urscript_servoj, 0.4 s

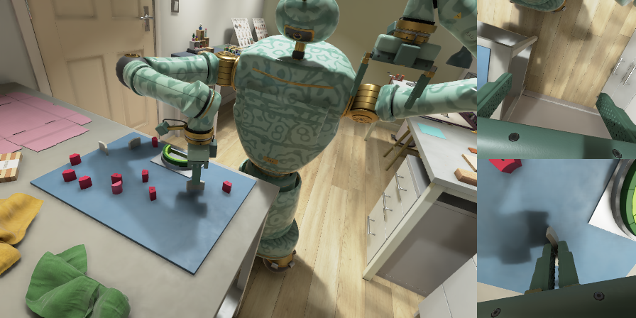R joints 111 37 -87 110 -126 114 96, 526 -142 810, 0 0 -100, -88 -48 0, 6. L joints 151 53 -72 121 -104 154 -161, 344 226 1076, 0 0 -100, 0 100 0, 110. Torso joints 126. Base. Camera 977 78 1218, -81 -21 -55, -34 93 15
servoj([1.9341, 0.6496, -1.5171, 1.9136, -2.2010, 1.9854, 1.6799]) # right
rq_move(240) # right
servoj([2.6324, 0.9269, -1.2622, 2.1095, -1.8136, 2.6844, -2.8094]) # left
rq_move(0) # left
set_torso([0.126])
set_base([0.000, 0.000, 0.0000])

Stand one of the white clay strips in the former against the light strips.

servoj([2.0721, 0.7282, -1.5610, 1.9835, -2.1012, 2.0533, 1.2967]) # right
rq_move(246) # right
set_base([0.000, 0.000, -0.0001])
